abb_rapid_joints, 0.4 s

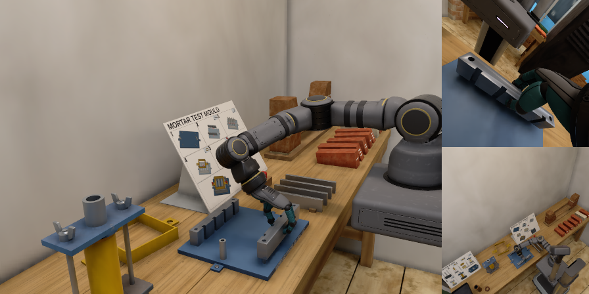R joints 11 91 81 85 -55 95 -101, 329 243 55, -2 -12 -99, -100 7 1, 18, tips 12 25 103, 21 55 105, 5 56 104. Torso joints 575. Base. Camera 19 1013 508, 50 -82 -29, -86 -51 -4
MoveAbsJ [11.2,90.9,81.2,85.3,-54.7,95.3,-100.8], vmax, fine, tool0;
g_MoveTo 17.8;
Set_thumb [12.2,25.1,103.5];
Set_index [21.4,54.9,104.6];
Set_middle [5.4,56.1,103.8];
Set_torso [575.4];
Set_base [0.0,0.0,0.0];

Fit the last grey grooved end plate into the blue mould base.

MoveAbsJ [11.0,91.4,80.4,85.0,-55.2,94.6,-101.3], vmax, fine, tool0;
g_MoveTo 3.3;
Set_thumb [17.1,56.6,87.2];
Set_index [18.2,38.8,98.5];
Set_middle [4.5,39.8,95.5];
